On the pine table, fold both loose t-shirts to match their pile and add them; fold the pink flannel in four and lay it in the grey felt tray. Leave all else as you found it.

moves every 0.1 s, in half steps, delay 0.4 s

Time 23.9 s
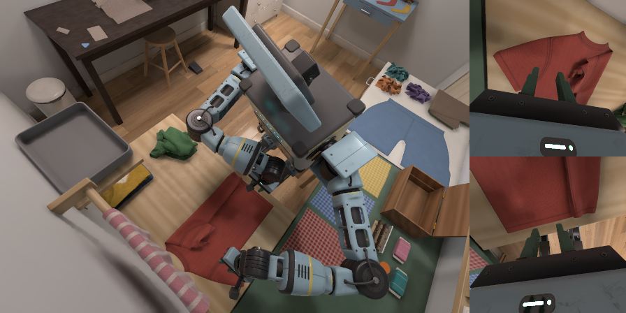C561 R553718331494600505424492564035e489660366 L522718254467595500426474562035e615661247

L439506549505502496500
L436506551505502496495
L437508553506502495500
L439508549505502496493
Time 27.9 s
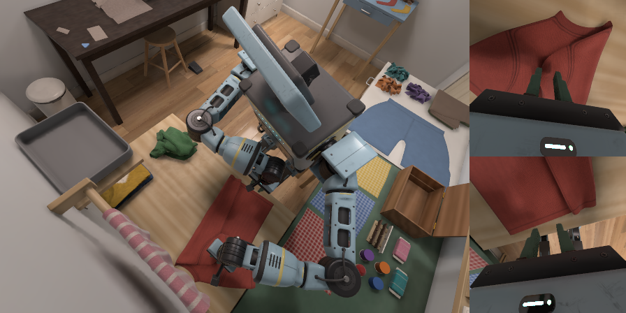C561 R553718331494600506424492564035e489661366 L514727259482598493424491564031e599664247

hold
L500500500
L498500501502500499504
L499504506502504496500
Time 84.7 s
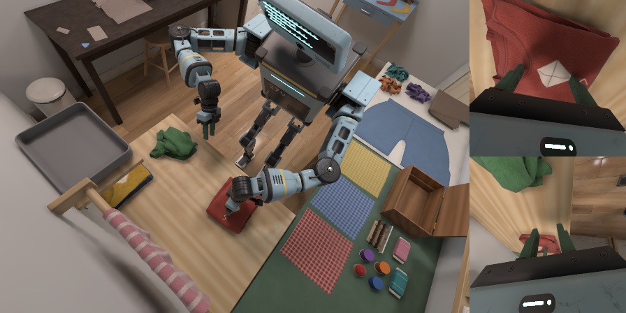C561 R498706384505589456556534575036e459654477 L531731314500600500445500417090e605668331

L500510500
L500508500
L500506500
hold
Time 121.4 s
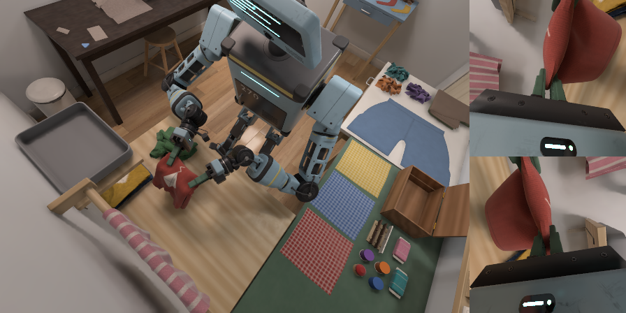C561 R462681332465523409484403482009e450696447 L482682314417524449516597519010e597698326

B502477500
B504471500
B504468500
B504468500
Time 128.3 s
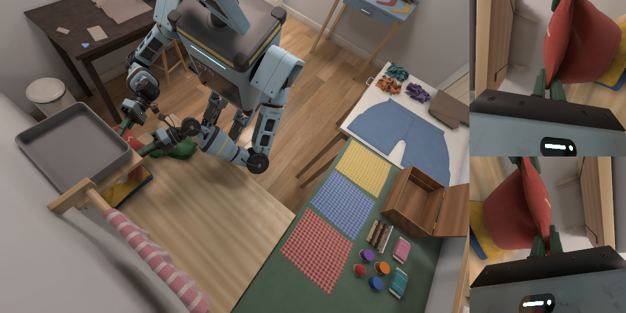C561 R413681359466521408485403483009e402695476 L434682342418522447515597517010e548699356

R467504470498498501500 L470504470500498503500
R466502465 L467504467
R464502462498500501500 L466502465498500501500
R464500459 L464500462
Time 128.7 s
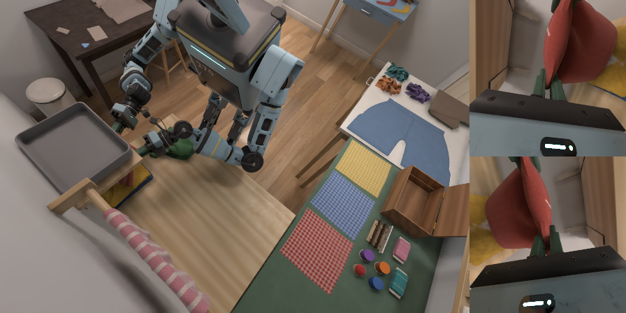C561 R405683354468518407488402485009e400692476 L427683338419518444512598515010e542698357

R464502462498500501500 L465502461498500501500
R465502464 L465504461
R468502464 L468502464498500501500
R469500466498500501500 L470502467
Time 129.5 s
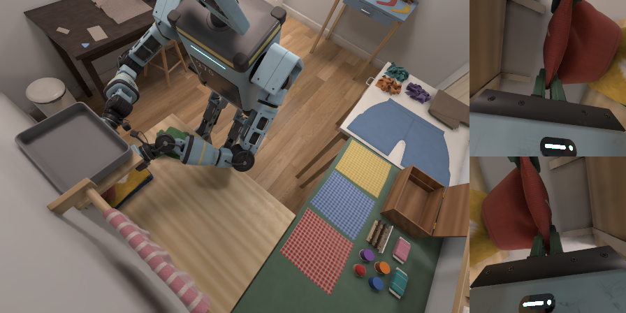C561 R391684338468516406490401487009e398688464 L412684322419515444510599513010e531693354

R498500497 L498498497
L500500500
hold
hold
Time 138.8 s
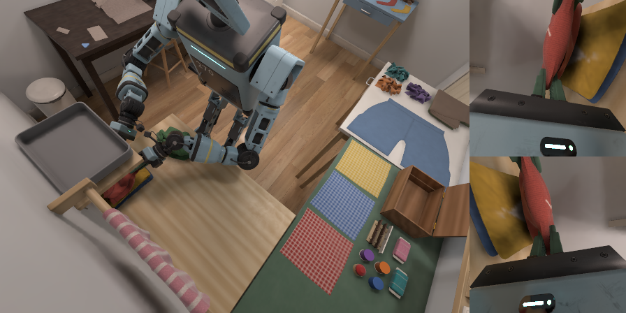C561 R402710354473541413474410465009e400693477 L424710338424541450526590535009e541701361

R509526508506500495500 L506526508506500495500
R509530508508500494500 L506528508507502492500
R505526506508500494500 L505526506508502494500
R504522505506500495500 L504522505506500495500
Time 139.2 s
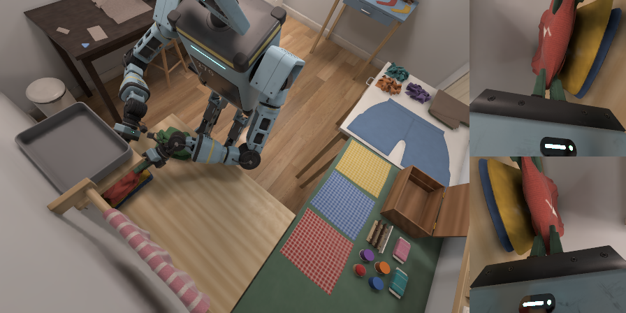C561 R404716357474547415470413461009e401693478 L426716341425547453530587540009e543702362

R504518505505502496500 L504518505505500496500
L502510503
R501504502502500499500
hold
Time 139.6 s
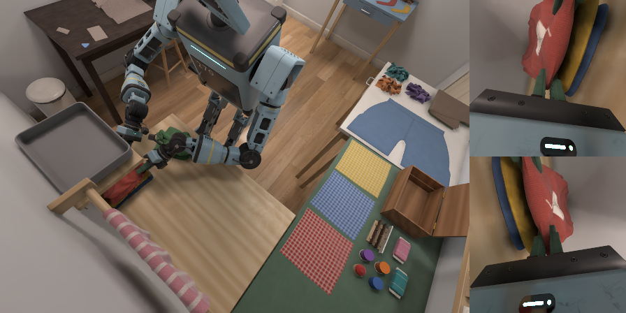C561 R406722359476552418467416457009e401694479 L427722342427552456533584543009e543703362

hold
hold
hold
hold
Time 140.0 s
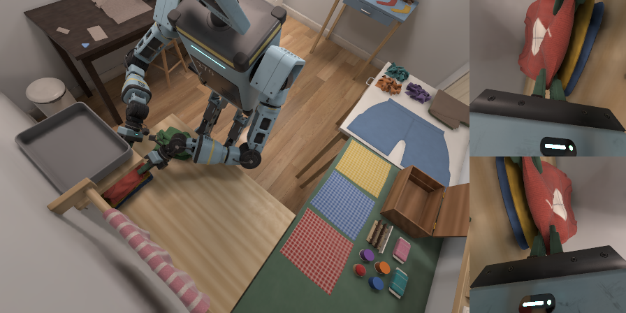C561 R406723359476553419466417456009e401694479 L427723343427553456534583544009e544703363

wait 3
R499498498500500500495 L500500500500500497495
R498496497500500500510 L499496498502500499510
R496494495500500500510 L496492495500500500510
R496492495502500499513 L496492495500500500511
R496488495 L495488494
R496486495500500500510 L495488496500500500514
R496490495 L495490496
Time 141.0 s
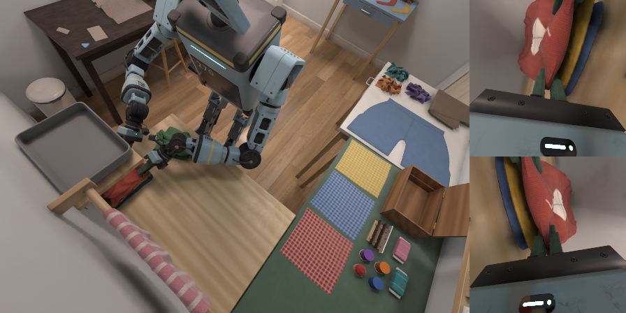C561 R406723359476553419466417456019e401694478 L427722342427553457534583544019e543702362

R496492495500500500509 L498492497502500499509
R498492497 L496490495
L499496498500500500500
R500498503 L503498500
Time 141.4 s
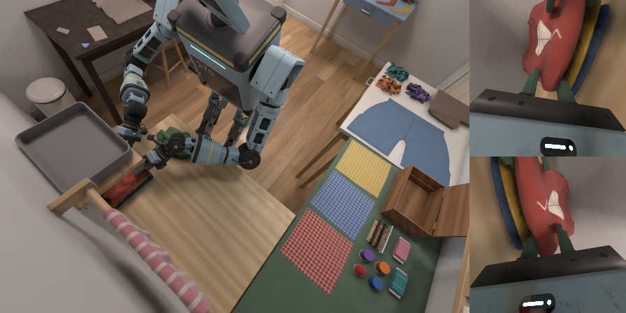C561 R405720358476553419466417456036e400693477 L426720341427553456534583544036e542702361

R500500507 L508500501
R501500514 L514500502
R501500522 L520498503
R502500526 L525498503
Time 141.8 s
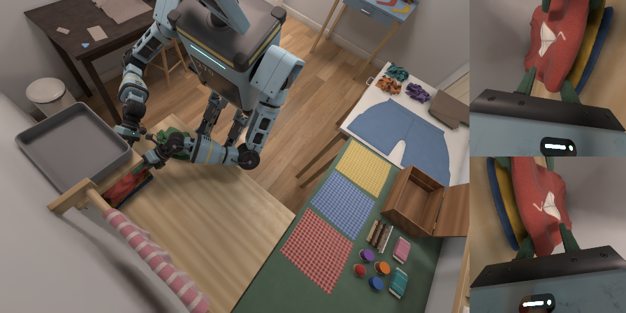C561 R405719357476553419466417456045e400692477 L426718341427553457534583544045e542701361

R501500527 L526500505
R501500527 L526502505
R502500526 L526500505
R504500525 L526500505
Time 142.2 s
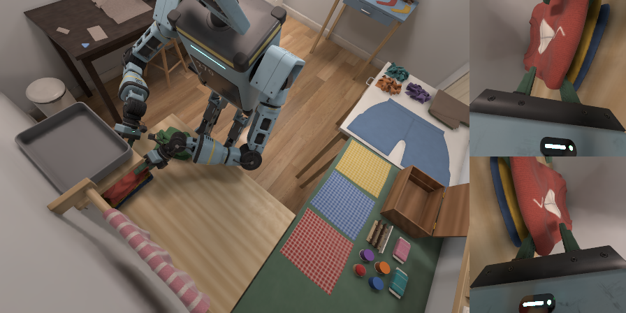C561 R405719361476553419466417456045e399692481 L429718341427553457534583544045e546702360

R501498524 L525498506
R504498525 L523496507
R505496526 L523496507
R508496527 L524496509
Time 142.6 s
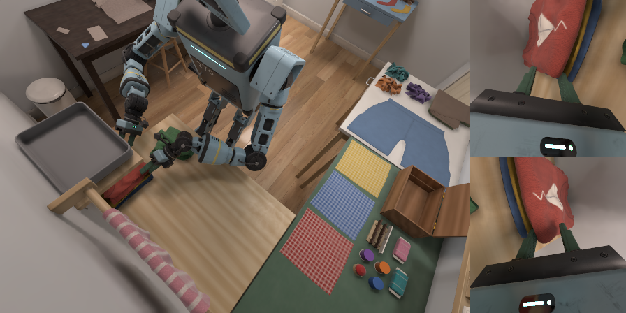C561 R405719367476553419466417456045e398692486 L435718343427553457534583544045e551702361

R509494528 L527492512
R511486532 L531486517
R516476538503502498500 L534478522503502498500e523494490
R521464544505502496500 L538466527504502495500e519490483
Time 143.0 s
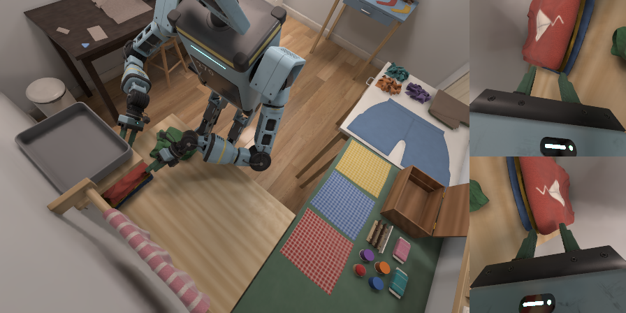C561 R406718372476553419466417456045e398691492 L440718344427553457534583544045e556703361

R525454546506504495500 L539456528505504494500e515488483
R528452547508504494500 L539452531508504494500e512488486
R527454545508504494500 L537452529508504494500
R521460537506502495500 L529460525506504495500
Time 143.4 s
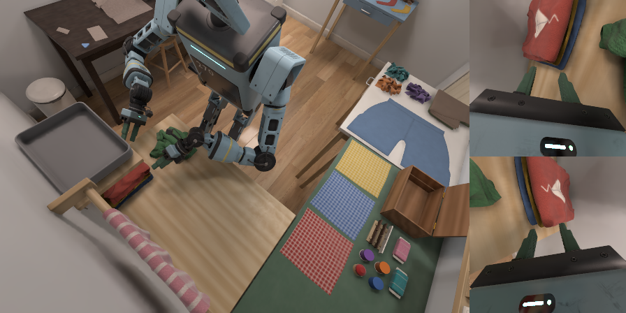C561 R409714380476555420464418455045e396688497 L447714349428555458535582545045e561702359

R515470526505502496500 L522470519505502496500
R508484514 L512484509
hold
R500500500 L500500500
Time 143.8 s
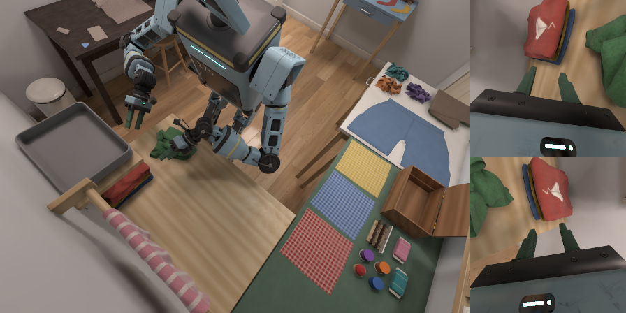C561 R414704390476560423460422452045e394684501 L456704355429560463540578548045e563700356

hold
hold
B494505499
B485512497
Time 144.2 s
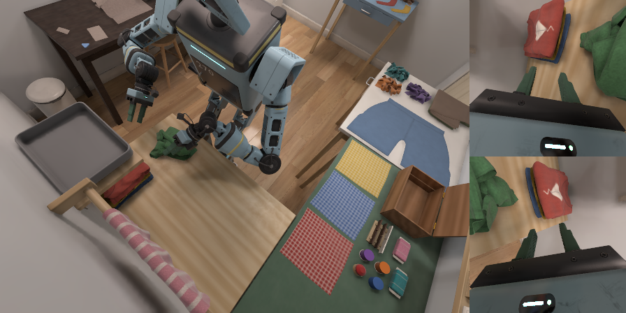C561 R416701393476561424459423451045e393684501 L458701357429561464541577549045e563699356

B475520495
B468527493
B464531492
B464530492
B467527493
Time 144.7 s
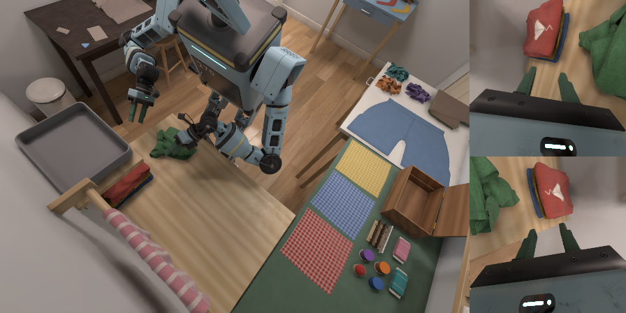C561 R420701394476561425458423451045e401684503 L461701358429561465542577549045e569699357

B473522494
B481515496
B492507498
hold
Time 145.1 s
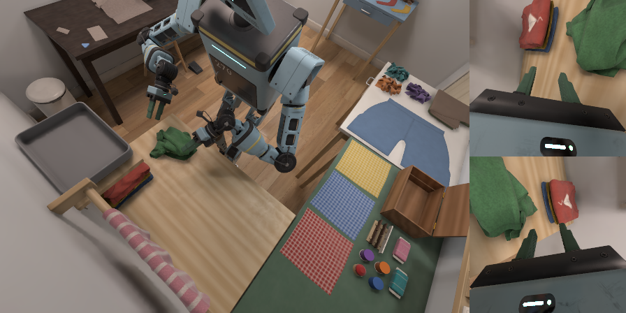C561 R439701400474561425457423452045e421684510 L480701364428561466543577548045e587699360

hold
hold
hold
hold
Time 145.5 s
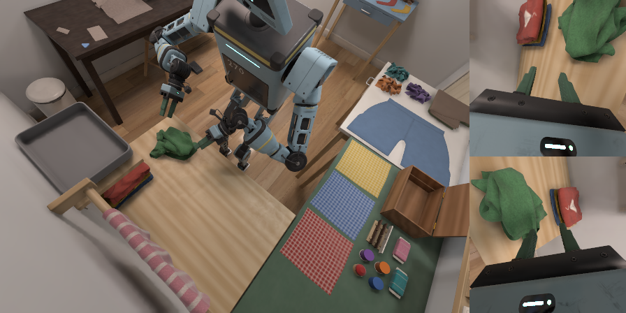C561 R447700403473561425457423453045e428684512 L488700366428561467543577547045e592699361

hold
hold
R495500506502500499500 L488500504504498495500
R488500514503500498500 L476498508507498490500
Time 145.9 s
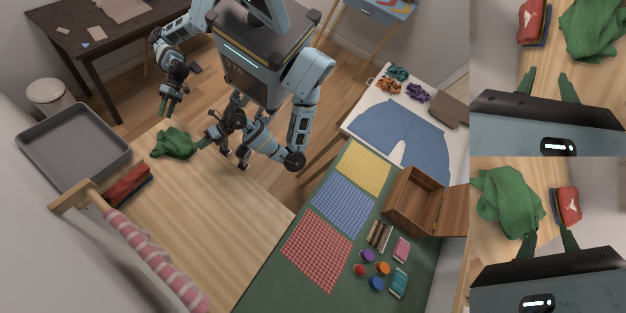C561 R446701403473561425457423453045e428684512 L487701366428561467543577547045e592699361

R479500519505500496500 L463498511509496486500
R477500523506500495500 L456498511511496484500
R474500525509500496500 L451498515513496480500
R473500528511500494500 L448496514514494479500
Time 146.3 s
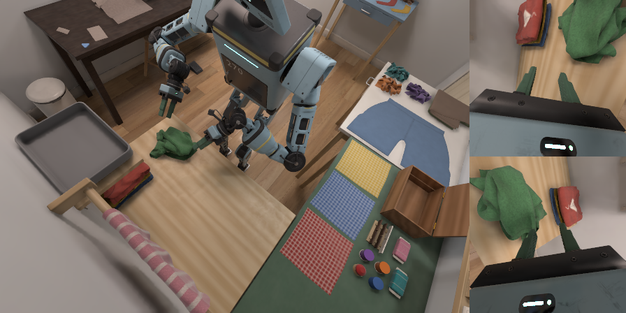C561 R446701404474562426456424452045e427682514 L485701366430563467545575549045e587699361

R470500530511500494500 L445496517516494478500
R467500533508500494500 L445498517515494476500
R467500533508500494500 L447498516516494475500
R469502531511502494500 L451498515518494474500
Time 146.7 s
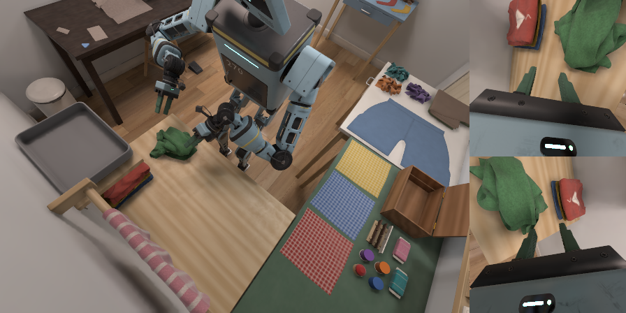C561 R440701409476567429454428448045e424675519 L475700369440574471552564557045e568698362

R470500530511500494500 L457498516518494474500
R472500529510500493500 L462500513516492475500
R474500525508500494500 L468500511514482482500
R477500523508500497500 L473500511512472489500
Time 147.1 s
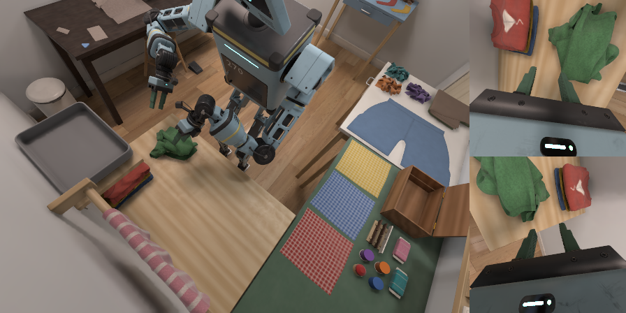C561 R433701416479572434451434443045e422665526 L464700372455587478559547566045e549691366

R483500518506500498500 L476502511510466493500
R487500512503500498500 L479504509510464493500e470476510
R490500507503500498500 L480504507509464496500e477466493
R494500505 L481506505509464496500e479464489
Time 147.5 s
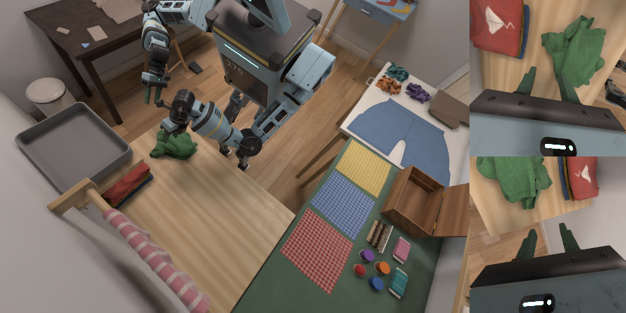C561 R427701421482577439448440439045e421657531 L456700374472595485557529577045e536685372

L482506506511464494500e477464493
L485506507511464494500e477464493
L483504508511464494500e479464496
L485506507510464493500e479464496
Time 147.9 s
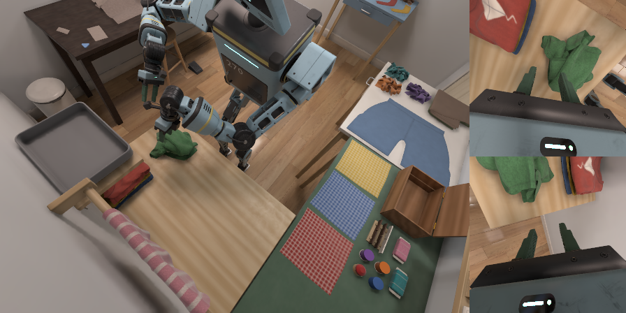C561 R425701424483579442447443437045e421654532 L451701376480597486535521591045e530679372

L486506505510464493500e480464497
L486506505509466496500e482466499
L488504504508472497500e484468499
R501502502 L491504504506478495500e488474501
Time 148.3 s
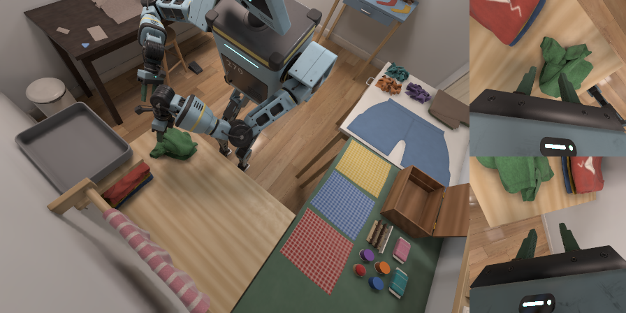C561 R424701424483580442447443437045e421654532 L447702377488599489510512599045e525671371

L494502502503488498500e493486500
hold
hold
hold
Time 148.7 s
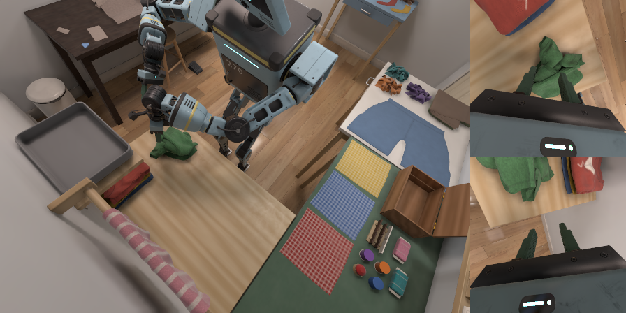C561 R424701424483580442447443437045e421654532 L445703378494600492487507599045e522664371

R501500494505508496500 L516496491497510502500
R502502489509516496503 L532492483492520506500
R503502485512520493500 L545492476489528508500
R503502485514522492500 L549490475487532510503
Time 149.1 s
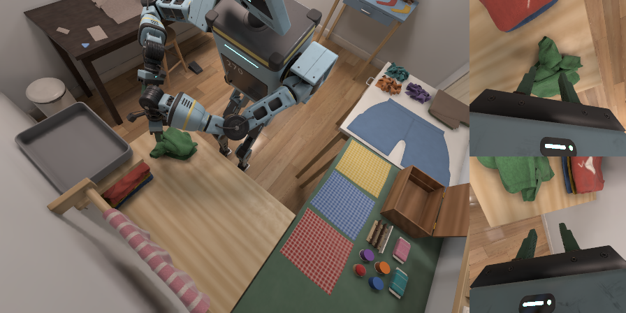C561 R425701424483580442447443437045e421654532 L444703378495600493483506598045e522663371

R503502485516524491500 L552492476487534510500
R502504483516524491500 L551490474487534510500
R504502482514524492500 L551490474489534508500
R505502484515522493500 L551490474489534508500
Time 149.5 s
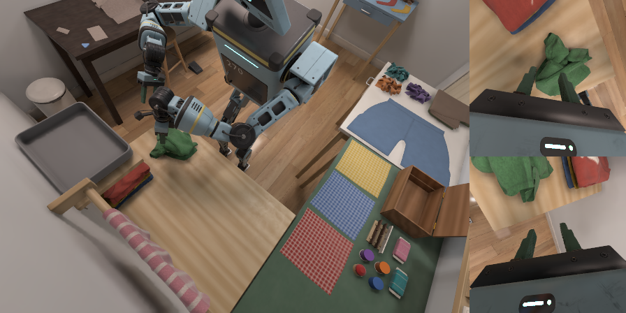C561 R425701422480585451436451441048e420663523 L453702374487598487502513599046e531668361

R507502482515522493503 L552490473487534510500
R505502481514522492504 L554490472486534508500
R506502478510526490500 L555490473486534508500e574492456
R509504476506528488500 L557490472487534510500
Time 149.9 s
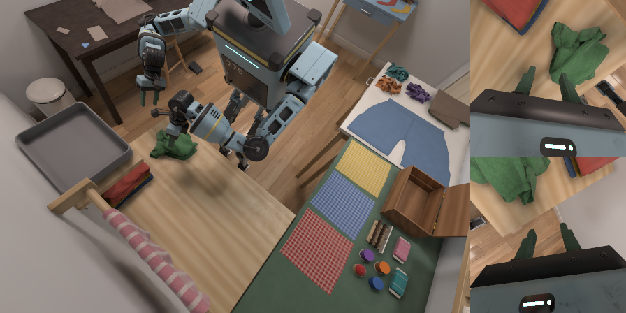C561 R426702418478591465423462449048e419670510 L464699369476596483526523594048e545671351

R511504472504530489500 L557490472489532508500
R513504468502532489504e502506446 L557494472489528508503
R513502465502534489500e493488448 L552494473489522508500
R515502463503536488500e490478447 L551494474490516510500
